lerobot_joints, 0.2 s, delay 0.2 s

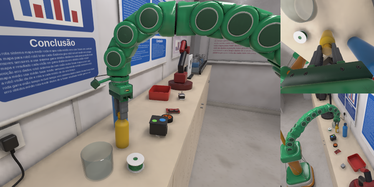R joints -2 16 -8 10 11 30 132, 771 181 141, 0 1 -100, 88 -47 0, 29. Camera 464 627 404, 43 -85 -32, -90 -45 -1
{"j1.pos": -1.5, "j2.pos": 16.4, "j3.pos": -8.4, "j4.pos": 9.9, "j5.pos": 11.3, "j6.pos": 29.9, "j7.pos": 132.3, "grip.pos": 30}

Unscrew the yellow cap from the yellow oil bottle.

{"j1.pos": -1.6, "j2.pos": 16.5, "j3.pos": -8.4, "j4.pos": 10.3, "j5.pos": 11.4, "j6.pos": 29.4, "j7.pos": 132.0, "grip.pos": 0}
